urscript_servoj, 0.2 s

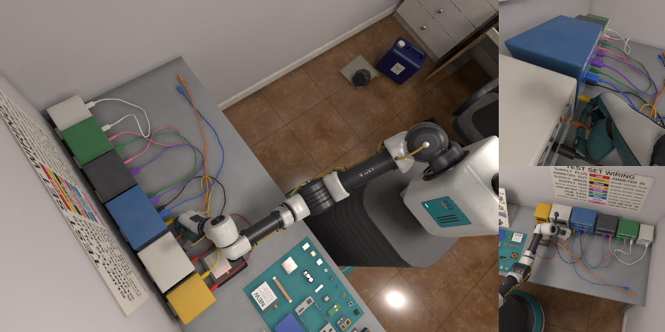R joints 45 8 48 -21 -69 101, 658 -383 33, 42 18 -89, -1 -98 -21, 0, tips 18 35 106, 20 56 108, 7 45 62, -10 43 56, -22 41 51. Torso joints 334. Base. Camera 691 -297 1118, -32 -13 -94, -79 59 18
servoj([0.7867, 0.1358, 0.8354, -0.3605, -1.2029, 1.7655])
rq_move(255)
set_thumb([0.018, 0.035, 0.106])
set_index([0.020, 0.056, 0.108])
set_middle([0.007, 0.045, 0.062])
set_ring([-0.010, 0.043, 0.056])
set_little([-0.022, 0.041, 0.051])
set_torso([0.334])
set_base([0.000, 0.000, 0.0000])

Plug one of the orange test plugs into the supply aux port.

servoj([0.7943, 0.1337, 0.8251, -0.3645, -1.1908, 1.7620])
set_thumb([0.021, 0.053, 0.096])
set_index([0.023, 0.039, 0.096])
set_middle([0.007, 0.045, 0.063])
set_little([-0.021, 0.041, 0.051])
set_base([0.000, 0.000, 0.0004])
